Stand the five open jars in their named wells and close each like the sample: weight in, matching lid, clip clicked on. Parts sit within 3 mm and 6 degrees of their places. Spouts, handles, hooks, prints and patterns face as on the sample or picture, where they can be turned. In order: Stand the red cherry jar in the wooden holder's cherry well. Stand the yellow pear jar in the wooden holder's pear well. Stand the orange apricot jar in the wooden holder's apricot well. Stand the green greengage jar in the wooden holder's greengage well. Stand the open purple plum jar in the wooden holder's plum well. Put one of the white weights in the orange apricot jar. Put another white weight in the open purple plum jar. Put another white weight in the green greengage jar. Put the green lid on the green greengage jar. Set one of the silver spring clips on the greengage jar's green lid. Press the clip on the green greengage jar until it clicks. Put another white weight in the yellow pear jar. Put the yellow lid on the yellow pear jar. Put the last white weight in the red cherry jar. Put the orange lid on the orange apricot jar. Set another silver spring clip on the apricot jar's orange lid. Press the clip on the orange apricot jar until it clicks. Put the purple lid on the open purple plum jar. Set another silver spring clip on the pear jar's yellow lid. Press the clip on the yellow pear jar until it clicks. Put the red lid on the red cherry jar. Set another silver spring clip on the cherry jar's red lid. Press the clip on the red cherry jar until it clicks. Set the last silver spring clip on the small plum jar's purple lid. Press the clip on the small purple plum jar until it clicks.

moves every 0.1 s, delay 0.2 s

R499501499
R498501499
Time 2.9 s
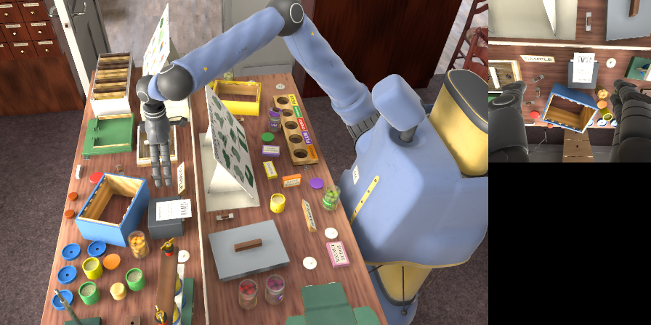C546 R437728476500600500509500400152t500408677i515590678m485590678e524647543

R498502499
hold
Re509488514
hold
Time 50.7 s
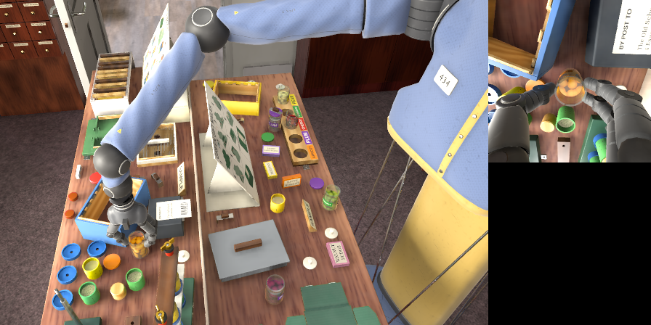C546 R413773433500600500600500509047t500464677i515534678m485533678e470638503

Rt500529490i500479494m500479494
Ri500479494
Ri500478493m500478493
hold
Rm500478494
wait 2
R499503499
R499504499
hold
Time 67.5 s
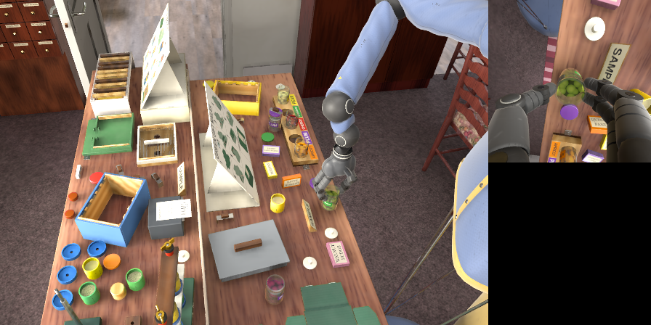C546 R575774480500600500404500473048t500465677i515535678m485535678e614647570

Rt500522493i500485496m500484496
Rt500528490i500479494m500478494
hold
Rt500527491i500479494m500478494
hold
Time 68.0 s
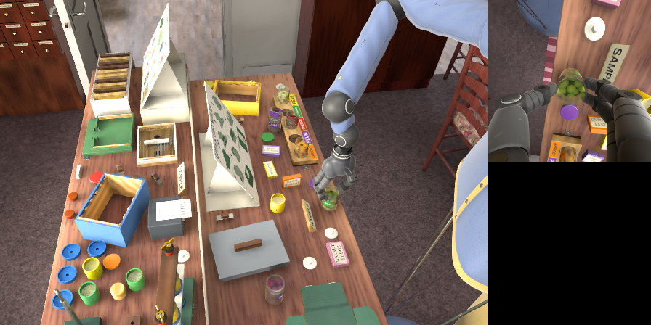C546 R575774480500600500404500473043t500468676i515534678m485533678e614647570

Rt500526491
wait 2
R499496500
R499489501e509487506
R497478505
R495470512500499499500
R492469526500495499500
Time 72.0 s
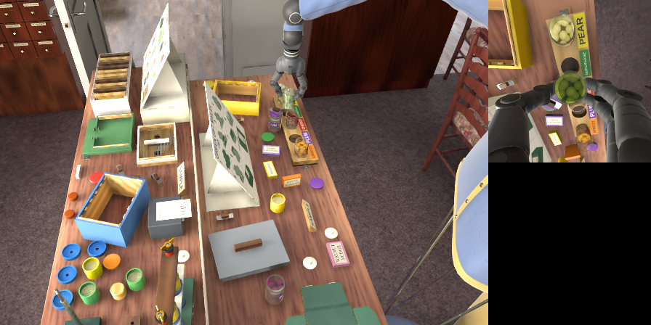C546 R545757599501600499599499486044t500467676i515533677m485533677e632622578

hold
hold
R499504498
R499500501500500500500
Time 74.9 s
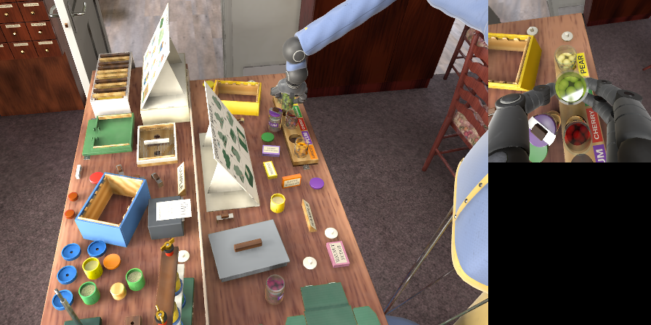C546 R546764603499582557599507492044t500467676i515534678m485533678e625628577

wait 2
R499503500499500499500
R498506500497500499500
R498509500496500499500
R498511500496500499500
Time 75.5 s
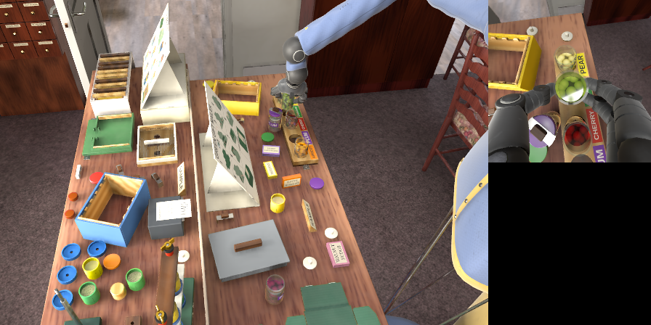C546 R546764603500583556600506492044t500467676i515534678m485533678e625628576

R499512500
R499512500
R499512500500500499500
R499511500
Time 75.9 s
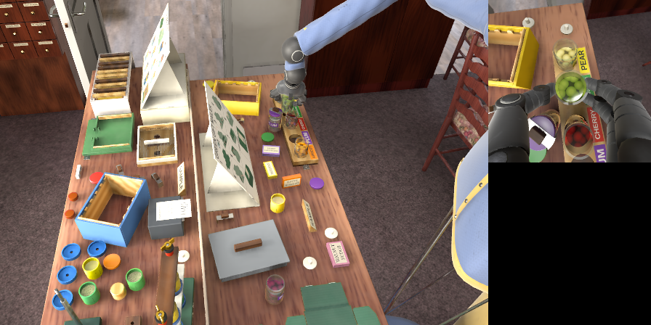C546 R546769603500585553600505492044t500467676i515534678m485533678e624630576

R499510500
R499509500
R499508500
R499507500
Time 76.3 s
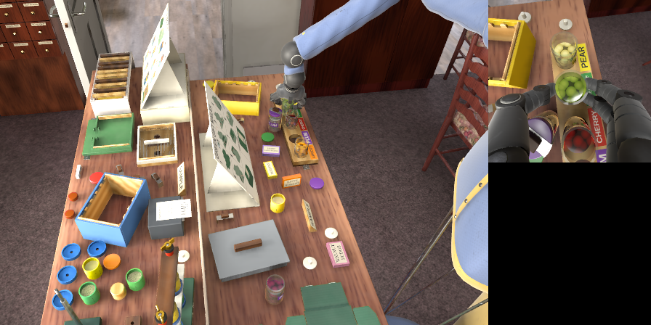C546 R546773603501585553600504492044t500467676i515534678m485533678e623632576

R499506500
R498505500
hold
hold
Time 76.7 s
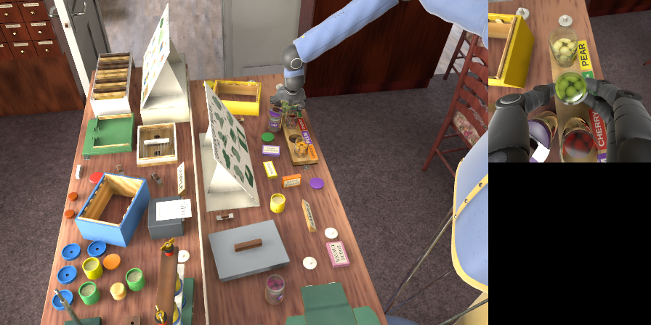C546 R546775603501585553600504492044t500467676i515534678m485533678e622633575

hold
R499503500t500521494i500484496m500483496
Rt500507499i500494499m500494499
Rt500499500i500501500m500501500
Rt500498500i500502500m500502500
Rt500497500i500503500m500503500
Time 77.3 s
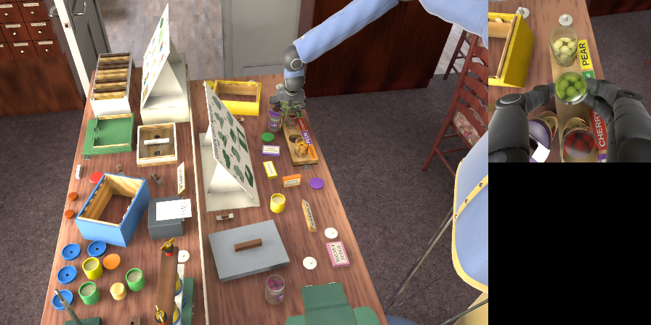C546 R546775603501585553600504492046t500466676i515535678m485534678e622633575

Rt500497500i500503500m500503500
hold
Rt500498500i500501500
Rt500498500m500501500
hold
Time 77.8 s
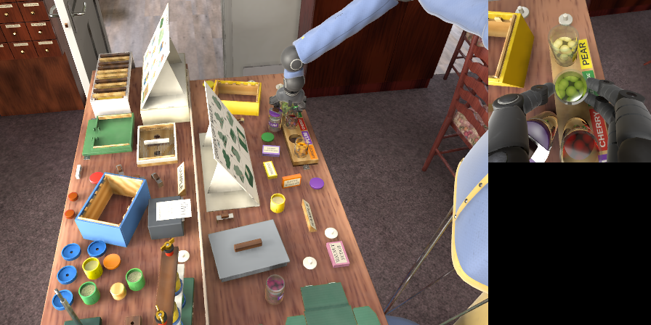C546 R546776603501585553600504492055t500461676i515538678m485538678e622634575

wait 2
R498496500
R499489500
R499478500
R499470499
R497468493499500500500e525475508
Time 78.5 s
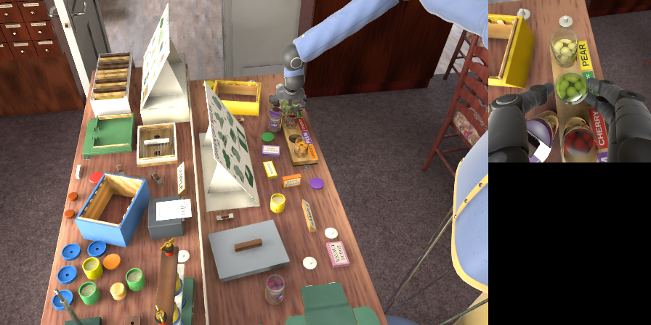C546 R546772603501585553600504492055t500460676i515538678m485538678e624631576

R496472484498500500500t500496500i500504500m500504500e523478507
R493479468495501499500e517483506
R492487455493502499500
R489493448491503499500m500502500
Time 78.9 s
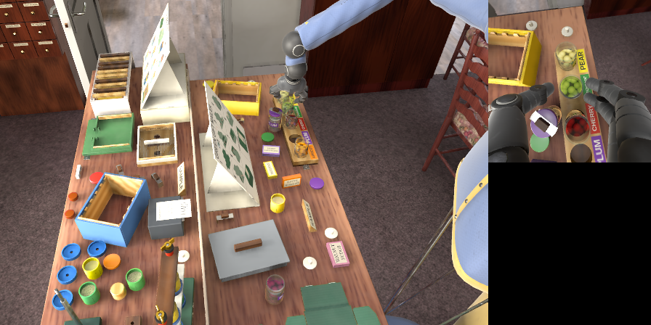C546 R545759598500586551600505492059t500459676i515540678m485540678e626624577

R490499446490505499500
R491501445489506500500
R491501445489506500500e504495502
R490501445489505500500e502495501
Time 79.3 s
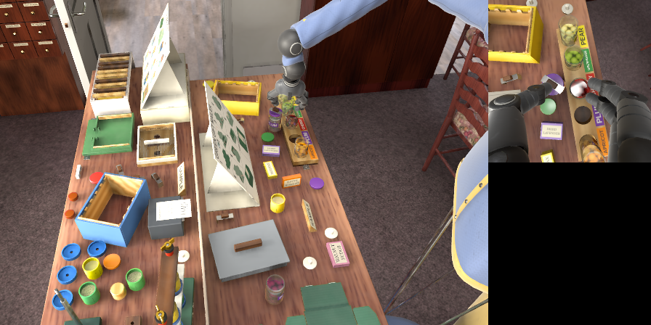C546 R542756576502592539599503486063t500457676i515542678m485542678e621625576

R490501444489505500500e502496501
R491502443488506501500
R491502444488506501500
R491502445489505501500
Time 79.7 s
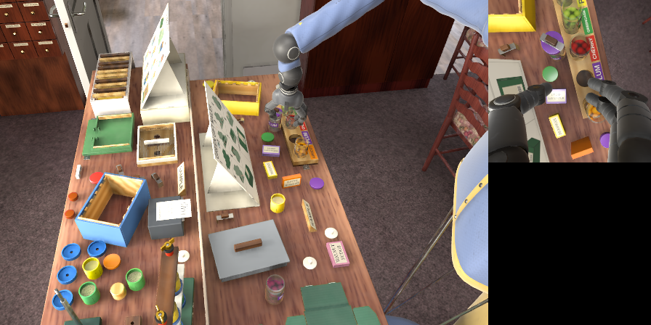C546 R538756552503597525598502478063t500457676i515542678m485542678e615625574

R491502444489505502500e505502501
R490502444489505502500e504501501
R490502444490505502500e503502501
R491502448492504501500e500502500
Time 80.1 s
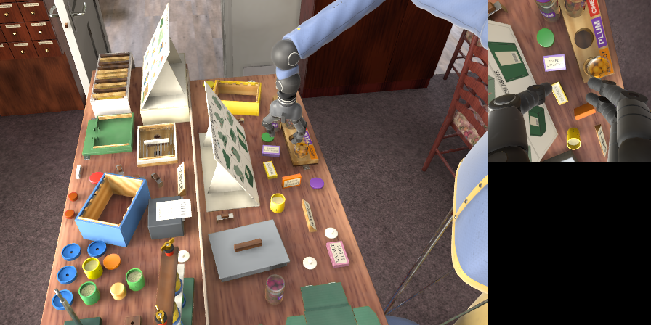C546 R535756528502599510596501471063t500457676i515542678m485542678e610628572

R493502456495502501500
R494502468
R496502480
R497502491499501500500
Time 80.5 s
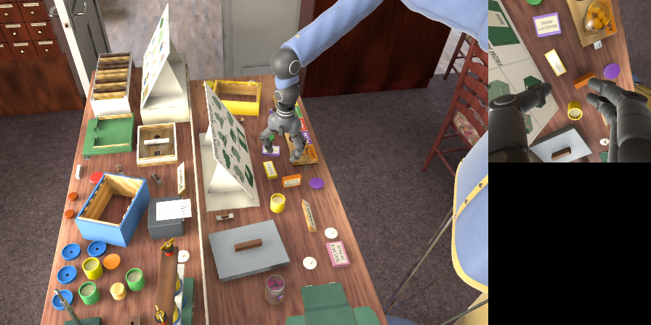C546 R532756508500600501594500466063t500457676i515542678m485542678e603630569

R498502497
hold
hold
hold
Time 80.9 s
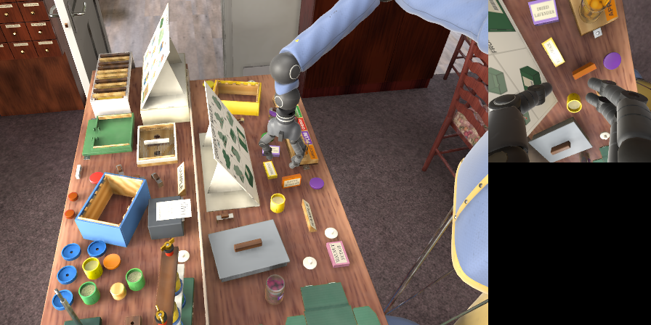C546 R531756504500600500594500466063t500457676i515542678m485542678e602631569

hold
R498502499
hold
R498502499
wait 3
B497504500
B491513499
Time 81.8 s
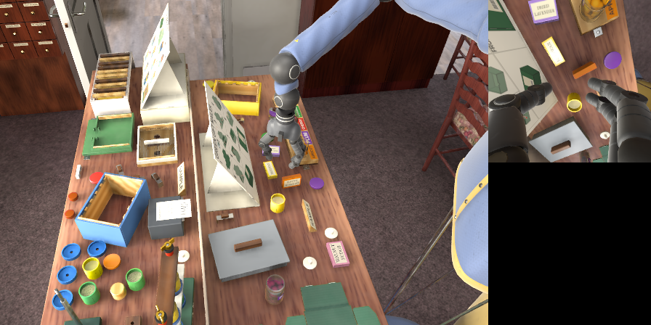C546 R531756504500600500594500466063t500457676i515542678m485542678e602631568

B484523498
B482525497
B486520498
R498502501
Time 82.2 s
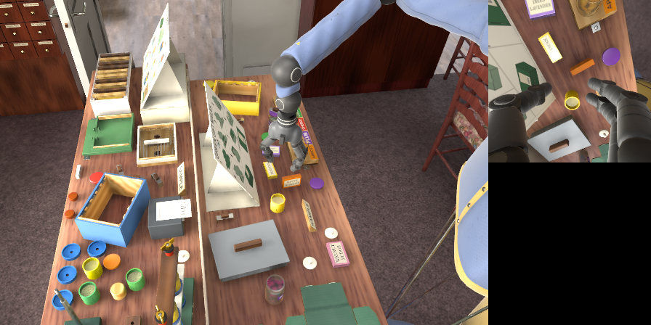C546 R533756497500600500594500465063t500457676i515542678m485542678e605631559

hold
hold
hold
hold
